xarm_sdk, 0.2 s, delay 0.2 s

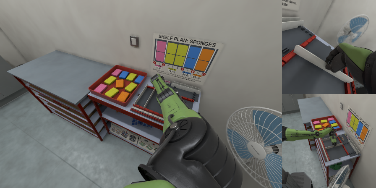R 304 -641 50, -14 -3 -99, -96 -24 14, 0, tips 14 40 124, 24 52 125, 6 53 126, -10 43 55. Base. Head -49 46. Camera 103 -61 716, 46 -52 -72, -75 -66 0
arm.set_servo_cartesian([303.8, -641.5, 50.2, 171.8, 0.3, -76.0])
arm.set_gripper_position(0)
arm.move_thumb(14.5, 39.5, 123.9)
arm.move_index(23.9, 52.5, 124.9)
arm.move_middle(6.0, 52.9, 126.0)
arm.move_ring(-9.9, 42.7, 55.4)
base.move(0.0, 0.0, 0.0)
head.move(-48.7, 45.7)

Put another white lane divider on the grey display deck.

arm.set_servo_cartesian([303.4, -640.8, 42.5, 172.5, 0.1, -76.0])
arm.move_thumb(14.9, 47.0, 121.4)
arm.move_index(22.4, 49.0, 123.4)
arm.move_middle(6.0, 49.4, 124.5)
arm.move_ring(-9.9, 42.3, 55.6)
